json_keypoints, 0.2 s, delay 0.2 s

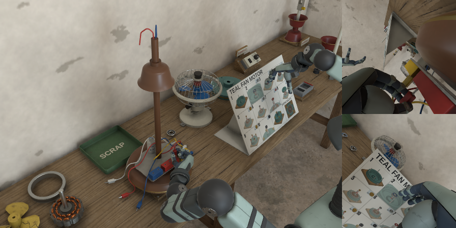R 500 -241 313, 0 0 -100, 100 0 0, 81, tips 13 -10 103, 18 89 104, 3 90 105, -11 90 102. L 566 210 166, 99 -12 -3, 12 99 -2, 7, tips 13 -29 104, 21 -48 105, 5 -49 105, -9 -36 47. Camera -163 769 1060, 63 -47 -61, -60 -80 0
{"right": {"points": [500.3, -241.0, 433.2, 449.7, -241.1, 313.3, 550.3, -241.1, 313.1], "thumb": [12.5, -10.3, 103.3], "index": [17.8, 89.0, 104.3], "middle": [3.3, 89.6, 105.3], "ring": [-10.5, 89.9, 102.2]}, "left": {"points": [446.5, 224.5, 169.2, 567.2, 223.6, 165.4, 564.0, 196.8, 165.9], "thumb": [12.6, -28.8, 104.1], "index": [20.7, -48.0, 105.0], "middle": [5.4, -48.6, 104.8], "ring": [-8.6, -36.2, 47.1]}}

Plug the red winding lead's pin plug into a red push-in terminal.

{"right": {"points": [500.1, -241.2, 433.2, 449.6, -241.1, 313.3, 550.2, -241.3, 313.1]}, "left": {"points": [447.8, 223.9, 162.4, 568.1, 219.6, 159.5, 565.7, 199.7, 159.9], "thumb": [14.6, -45.5, 98.1], "index": [18.8, -39.6, 101.5], "middle": [4.5, -40.9, 100.9]}}
